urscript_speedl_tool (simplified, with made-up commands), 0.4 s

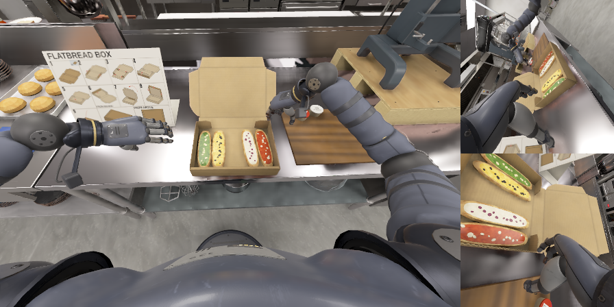R 199 446 450, 28 95 12, -85 20 48, 46, tips 15 5 124, 15 88 125, 6 44 74, -10 40 66, -22 39 60. L -242 392 292, 7 89 45, -97 17 -19, 96, tips 15 12 123, 21 -101 126, 4 -106 126, -13 -107 121, -28 -104 102. Base. Head -4 57. Camera 538, 0 84 54, 100 0 0

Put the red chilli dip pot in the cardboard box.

right: speedl(in_tool([-0.143, -0.064, 0.052, -0.17, 0.72, 0.99]), a=5)
right: rq_move(133)
right: set_thumb([0.000, 0.000, 0.000])
right: set_index([0.000, 0.000, 0.000])
right: set_middle([0.000, 0.000, 0.000])
right: set_ring([0.000, 0.000, 0.000])
right: set_little([0.000, 0.000, 0.000])
left: speedl(in_tool([0.000, 0.000, 0.000, 0.00, 0.00, 0.00]), a=5)
left: rq_move(0)
left: set_thumb([0.000, 0.000, 0.000])
left: set_index([0.000, 0.000, 0.000])
left: set_middle([0.000, 0.000, 0.000])
left: set_ring([0.000, 0.000, 0.000])
left: set_little([0.000, 0.000, 0.000])
set_base([0.000, 0.000, 0.000])
set_head([0.00, 0.00])
